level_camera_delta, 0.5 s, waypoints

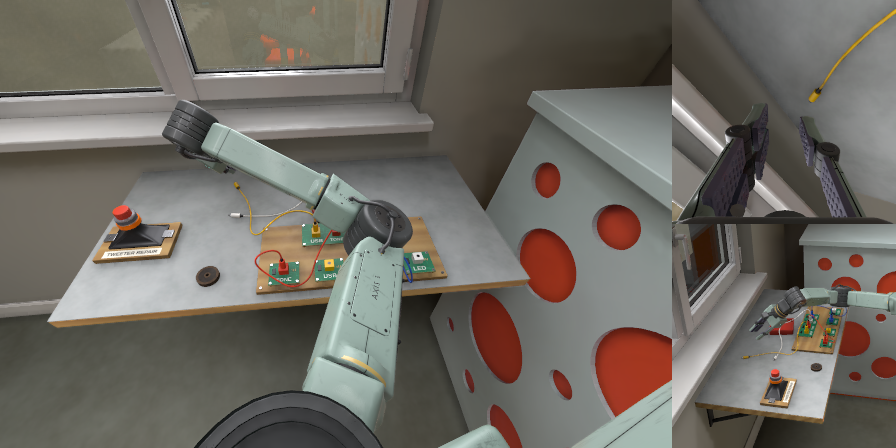R -260 407 613, -7 73 69, -53 56 -64, 30. Camera 529, 0 72 70, 100 0 0

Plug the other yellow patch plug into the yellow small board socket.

R464570529492536530500
